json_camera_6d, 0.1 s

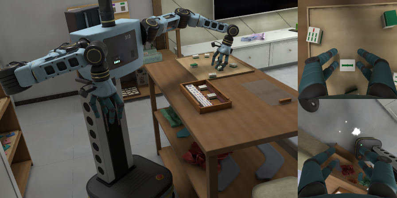R -139 54 1010, 12 90 42, -75 -20 63, 56, tips 19 -36 131, 19 36 131, -19 36 131, -19 -36 131. L 411 -199 1766, -31 88 34, -15 -40 90, 46, tips 18 31 131, 19 -31 131, -19 -31 131, -19 31 131. Base. Camera 648, -11 -90 -42
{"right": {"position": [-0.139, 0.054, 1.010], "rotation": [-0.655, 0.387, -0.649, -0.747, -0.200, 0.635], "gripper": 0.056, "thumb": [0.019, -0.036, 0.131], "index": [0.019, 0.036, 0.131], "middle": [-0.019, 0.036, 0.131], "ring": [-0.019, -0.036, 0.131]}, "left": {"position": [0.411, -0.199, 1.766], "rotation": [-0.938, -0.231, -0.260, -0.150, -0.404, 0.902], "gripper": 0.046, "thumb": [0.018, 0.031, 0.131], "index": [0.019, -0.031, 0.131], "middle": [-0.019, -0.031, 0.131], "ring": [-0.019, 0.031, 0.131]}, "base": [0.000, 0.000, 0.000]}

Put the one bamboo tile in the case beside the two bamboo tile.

{"right": {"position": [-0.139, 0.054, 1.010], "rotation": [-0.655, 0.388, -0.648, -0.747, -0.200, 0.635], "gripper": 0.056, "thumb": [0.019, -0.036, 0.131], "index": [0.019, 0.035, 0.131], "middle": [-0.019, 0.036, 0.131], "ring": [-0.019, -0.036, 0.131]}, "left": {"position": [0.412, -0.197, 1.766], "rotation": [-0.938, -0.231, -0.260, -0.150, -0.404, 0.902], "gripper": 0.037, "thumb": [0.018, 0.027, 0.131], "index": [0.019, -0.026, 0.131], "middle": [-0.019, -0.026, 0.131], "ring": [-0.019, 0.026, 0.131]}, "base": [0.000, 0.000, 0.000]}
